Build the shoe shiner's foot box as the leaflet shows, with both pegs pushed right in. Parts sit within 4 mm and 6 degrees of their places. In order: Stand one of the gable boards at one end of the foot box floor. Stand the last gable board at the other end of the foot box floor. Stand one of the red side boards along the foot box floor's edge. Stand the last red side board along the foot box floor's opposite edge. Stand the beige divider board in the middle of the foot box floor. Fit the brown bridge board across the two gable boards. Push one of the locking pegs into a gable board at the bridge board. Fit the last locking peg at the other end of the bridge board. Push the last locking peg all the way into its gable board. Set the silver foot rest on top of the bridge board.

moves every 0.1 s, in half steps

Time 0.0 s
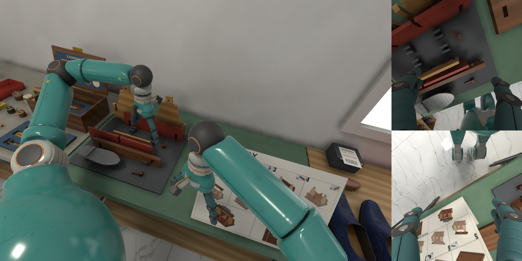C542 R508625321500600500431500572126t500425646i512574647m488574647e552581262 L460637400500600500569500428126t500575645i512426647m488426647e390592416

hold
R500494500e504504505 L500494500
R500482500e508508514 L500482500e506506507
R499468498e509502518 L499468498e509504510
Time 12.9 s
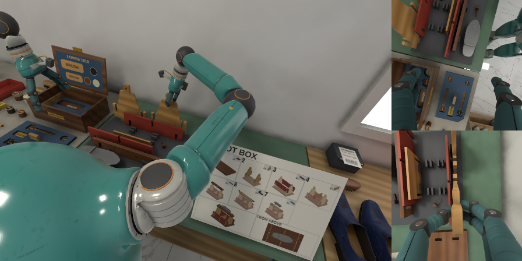C542 R481626438476596510530497595006t500489644i512511646m488511646e536578369 L378610407525597498488501401126t500575645i512426647m488426647e308580366

R501432499500502500500
R523432495499512499500
R547438489500522497500
R564454485502530496500
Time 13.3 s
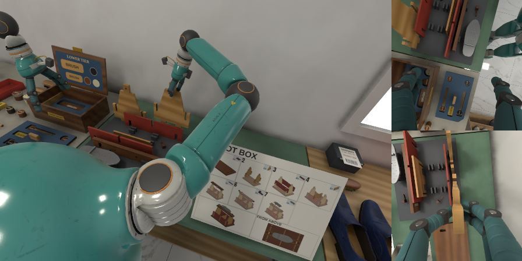C542 R486612437478597512538497592005t500489644i512511646m488511646e537570366 L378610407525597498488501401126t500575645i512426647m488426647e308580366

R570470482502534496500
R575480481502534496500
R575484478502534496500
R576488474502534496500e541488450
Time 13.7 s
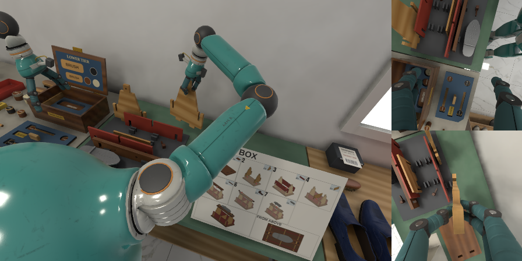C542 R502607433485597519561494579005t500489644i512511646m488511646e546568358 L378610407525597498488501401126t500575645i512426647m488426647e308580366

R578492470502536496500e539488448
R580494463502536496500e538490447
R581498459502534496500e540498442
R583500454502534496500e537496437
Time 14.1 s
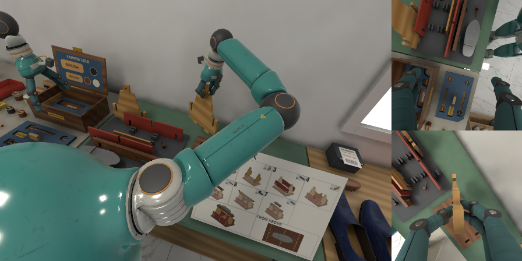C542 R520605426493597524579491560005t500489644i512511646m488511646e555566345 L378610407525597498488501401126t500575645i512426647m488426647e308580366

R583506449500536494500
R580506449502536496500
R577510451502534496500
R574510454502534496500
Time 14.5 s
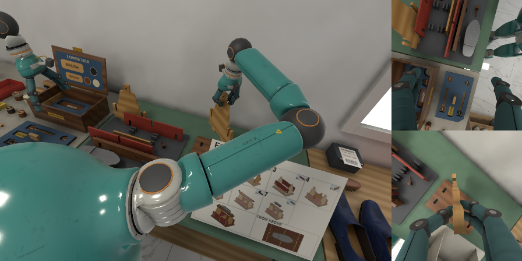C542 R538607415503597525592488537005t500489644i512511646m488511646e562566331 L378610407525597498488501401126t500575645i512426647m488426647e308580366

R570510458502534496500
R566512462502536496500
R561512463500536494500
R558514466500534494500
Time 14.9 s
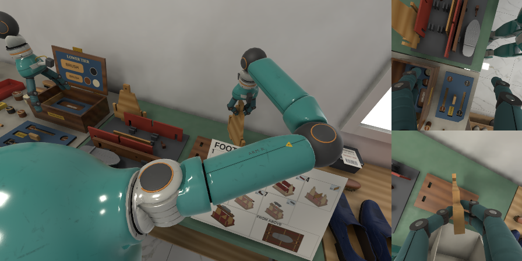C542 R553610406513596524598484511005t500489644i512511646m488511646e565567320 L378610407525597498488501401126t500575645i512426647m488426647e308580366

R558516469502534496500
R557518470502536496500
R555520471502534496500
R549526474502530496500
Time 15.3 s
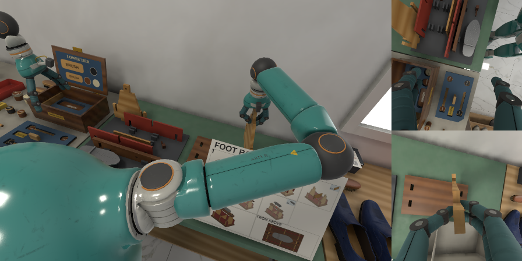C542 R566614400522595521597481485005t500489644i512511646m488511646e566567314 L378610407525597498488501401126t500575645i512426647m488426647e308580366

R542532478502526496500
R529538484500518497500
R516542491500512500500
R504536496
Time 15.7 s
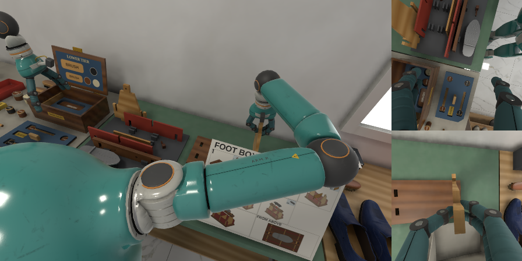C542 R573622396526595518593480470005t500489644i512511646m488511646e567568311 L378610407525597498488501401126t500575645i512426647m488426647e308580366

R500524500
R500512500
hold
hold
